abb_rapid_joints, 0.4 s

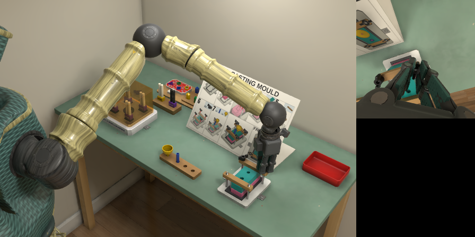R joints 117 4 -73 98 65 -69 134, 540 -753 99, 1 0 -100, -74 -67 -1, 13. Torso joints 537. Base. Camera -669 -1052 1230, 70 38 -60, 47 -88 0
MoveAbsJ [116.6,4.4,-73.1,98.3,65.3,-69.2,133.9], vmax, fine, tool0;
g_MoveTo 12.7;
Set_torso [536.7];
Set_base [0.0,0.0,0.0];

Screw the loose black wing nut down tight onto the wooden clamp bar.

MoveAbsJ [116.6,4.4,-73.0,98.3,65.3,-69.2,133.9], vmax, fine, tool0;
g_MoveTo 45.9;
